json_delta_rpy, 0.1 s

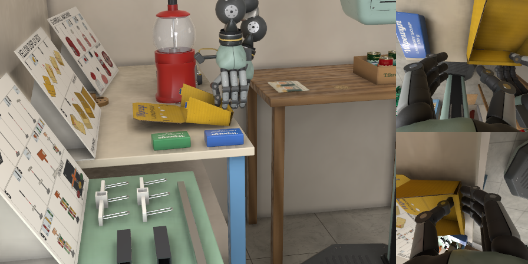R 453 -51 28, 36 20 -91, -90 -15 -40, 10, tips 0 -22 144, 23 6 145, 0 6 146, -23 5 146. L 438 89 84, 1 -7 -100, 17 -98 7, 56, tips 0 38 145, 23 -36 146, 0 -36 147, -23 -36 146. Base. Camera 456 1525 460, 5 -95 -31, -100 -4 -3

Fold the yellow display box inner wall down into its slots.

{"right": {"grip": 0.00}}
